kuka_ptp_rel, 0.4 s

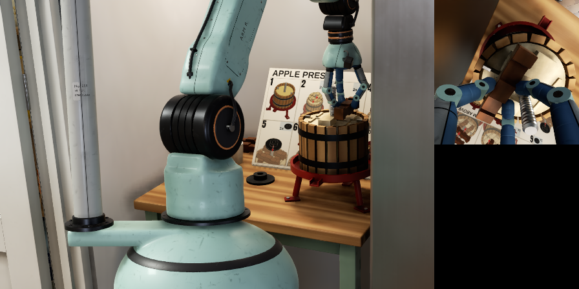R joints 31 24 85 3 61 -99, 446 -284 976, -1 -5 -100, 39 92 -5, 26, tips 0 -24 147, 15 12 145, -16 12 145. Torso joints 218. Base. Camera -1304 -189 1423, 95 12 -30, 11 -99 -6

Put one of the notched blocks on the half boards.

PTP_REL {A1 -0.74, A2 0.46, A3 0.53, A4 -0.95, A5 -0.63, A6 1.09}
GRIP(11.1)
